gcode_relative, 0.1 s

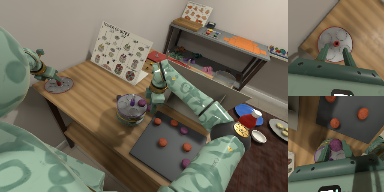R 523 -156 126, 0 0 -100, -91 -41 0, 39. L 513 414 67, 49 13 -86, 24 -97 -1, 46. Base. Camera 98 -188 605, 70 13 -70, 34 -93 16

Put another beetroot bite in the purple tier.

T1 G91 G1 X-12.7 Y16.7 Z6.5 A0.0 B0.0 C0.0 S37.0
